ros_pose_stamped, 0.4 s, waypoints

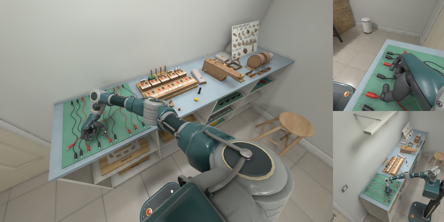R 536 107 838, -54 5 -84, 10 99 0, 24, tips 16 19 107, 16 73 108, 6 44 74, -10 40 66, -21 39 59. Base. Head -36 52. Camera 116 -45 1396, 50 -36 -79, -58 -81 0
pose: {position: {x: 0.5364, y: 0.1074, z: 0.8384}, orientation: {x: -0.048, y: -0.958, z: -0.013, w: 0.284}}
gripper: {position: 0.0243}
thumb: {thumb_x: 0.0163, thumb_y: 0.0188, thumb_z: 0.1071}
index: {index_x: 0.0165, index_y: 0.0726, index_z: 0.1080}
middle: {middle_x: 0.0063, middle_y: 0.0436, middle_z: 0.0743}
ring: {ring_x: -0.0098, ring_y: 0.0400, ring_z: 0.0660}
little: {little_x: -0.0215, little_y: 0.0390, little_z: 0.0595}
base: {forward: 0.0000, left: 0.0000, turn_left: 0.000}
head: {pan: -0.621, tilt: 0.900}

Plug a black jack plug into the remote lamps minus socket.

pose: {position: {x: 0.5282, y: 0.1114, z: 0.8310}, orientation: {x: -0.050, y: -0.957, z: -0.014, w: 0.284}}
gripper: {position: 0.0113}
thumb: {thumb_x: 0.0169, thumb_y: 0.0280, thumb_z: 0.1051}
index: {index_x: 0.0182, index_y: 0.0604, index_z: 0.1044}
middle: {middle_x: 0.0063, middle_y: 0.0436, middle_z: 0.0723}
ring: {ring_x: -0.0098, ring_y: 0.0410, ring_z: 0.0640}
little: {little_x: -0.0215, little_y: 0.0389, little_z: 0.0575}
base: {forward: 0.0002, left: 0.0001, turn_left: 0.000}
head: {pan: -0.622, tilt: 0.902}
